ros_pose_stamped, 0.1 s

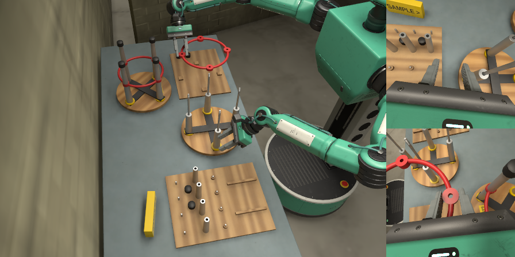R 717 -327 250, 10 70 -71, 99 -13 1, 32. L 693 134 167, 68 -19 -71, -28 -96 0, 46. Base. Camera 1021 787 1172, -19 -59 -79, -95 30 0
right_pose: {position: {x: 0.7172, y: -0.3275, z: 0.2503}, orientation: {x: -0.695, y: -0.611, z: -0.287, w: 0.248}}
right_gripper: {position: 0.0316}
left_pose: {position: {x: 0.6934, y: 0.1340, z: 0.1671}, orientation: {x: 0.915, y: -0.131, z: 0.379, w: 0.052}}
left_gripper: {position: 0.0459}
base: {forward: 0.0000, left: 0.0000, turn_left: 0.000}

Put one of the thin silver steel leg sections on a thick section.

right_pose: {position: {x: 0.7226, y: -0.2870, z: 0.2843}, orientation: {x: -0.694, y: -0.610, z: -0.286, w: 0.252}}
right_gripper: {position: 0.0000}
left_pose: {position: {x: 0.7403, y: 0.1516, z: 0.1588}, orientation: {x: 0.916, y: -0.121, z: 0.379, w: 0.048}}
